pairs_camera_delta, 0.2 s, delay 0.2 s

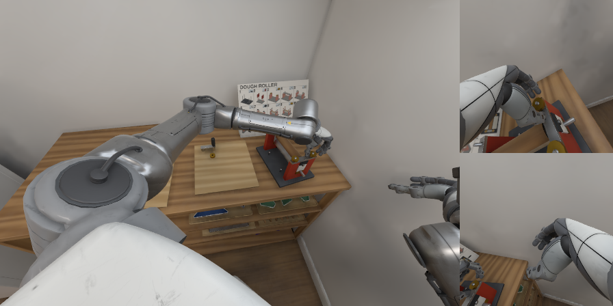R 465 83 441, -11 -3 99, 99 -11 11, 50, tips 13 18 134, 25 84 135, 6 84 136, -11 84 132. L 354 0 707, 0 69 73, -96 21 -20, 41, tips 14 -22 134, 26 -79 135, 7 -79 135, -11 -43 72. Base. Head 36 47. Camera 689, 0 -68 -73

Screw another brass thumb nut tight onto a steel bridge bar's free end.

R: position x=+0 y=+0 z=+0 grip=-1 thumb thumb_x=+0 thumb_y=+0 thumb_z=+0 index index_x=+0 index_y=+0 index_z=+0 middle middle_x=+0 middle_y=+0 middle_z=+0 ring ring_x=+0 ring_y=+0 ring_z=+0 | L: position x=+0 y=+2 z=-2 rotation rx=+0.0 ry=-3.2 rz=-3.0 grip=+1 thumb thumb_x=+0 thumb_y=+1 thumb_z=+0 index index_x=+0 index_y=+0 index_z=+0 middle middle_x=+0 middle_y=+0 middle_z=+1 ring ring_x=+0 ring_y=-1 ring_z=+0 | base forward=+0 left=+0 turn_left=+0.0 | head pan=-0.1 tilt=+0.0
